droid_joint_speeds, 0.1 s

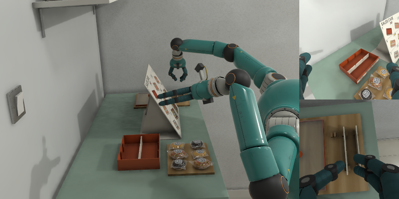R joints 137 80 -107 52 -91 89 -17, 610 -595 141, 9 -40 -91, -97 -23 0, 14, tips 0 -16 145, 12 15 147, -12 15 146. L joints 24 84 69 133 101 -77 108, 404 301 313, 83 -42 -35, -49 -86 -14, 126, tips 0 75 145, 12 -74 147, -12 -74 147. Torso joints 357. Base. Camera 142 1418 671, 29 -91 -30, -96 -29 -6

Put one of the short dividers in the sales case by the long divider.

[-0.14, -0.21, 0.05, -0.58, 0.10, -0.03, -0.44, 0.89, 0.000, 0.000, 0.000, 0.000, 0.000, 0.000, 0.000, 0.000, 0.000, 0.00, 0.00, 0.00, 0.00, 0.00, 0.00, 0.00, 0.00, 0.000, 0.000, 0.000, 0.000, 0.000, 0.000, 0.000, 0.000, 0.000, 0.000, 0.000, 0.000, 0.00]
